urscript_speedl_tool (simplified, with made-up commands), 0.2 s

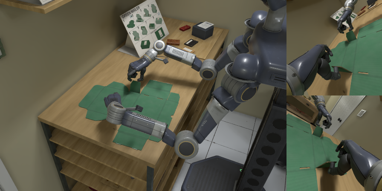R -48 866 1166, -33 91 -26, -70 -42 -58, 26, tips 17 20 106, 16 77 107, 6 44 74, -10 40 66, -21 39 60. L -126 866 954, -8 90 42, 16 43 -89, 27, tips 17 -19 106, 16 -77 107, 6 -44 74, -10 -40 66, -21 -39 60. Base. Camera 1762, 0 64 77, 100 0 0

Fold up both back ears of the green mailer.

right: speedl(in_tool([0.043, 0.068, 0.010, -0.59, -0.09, 0.12]), a=5)
right: rq_move(177)
right: set_thumb([-0.003, -0.008, 0.004])
right: set_index([0.000, 0.000, 0.000])
right: set_middle([0.000, 0.000, 0.000])
right: set_ring([0.000, 0.000, 0.000])
right: set_little([0.000, 0.000, 0.000])
left: speedl(in_tool([0.039, -0.068, 0.011, 0.58, -0.06, -0.12]), a=5)
left: rq_move(182)
left: set_thumb([-0.001, 0.007, 0.000])
left: set_index([0.000, 0.000, 0.000])
left: set_middle([0.000, 0.000, 0.000])
left: set_ring([0.000, 0.000, 0.000])
left: set_little([0.000, 0.000, 0.000])
set_base([0.000, 0.000, 0.00])
